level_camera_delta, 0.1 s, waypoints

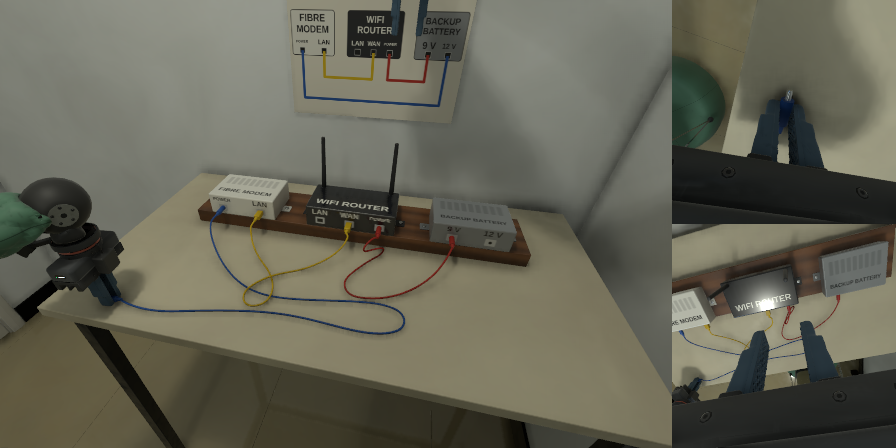R 129 58 687, 0 100 0, 98 0 -22, 32. L -439 487 434, 0 100 0, 10 0 99, 10. Camera 501, 0 59 81, 100 0 0

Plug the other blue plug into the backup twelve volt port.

R500499499500500500500 L518428502500500500490
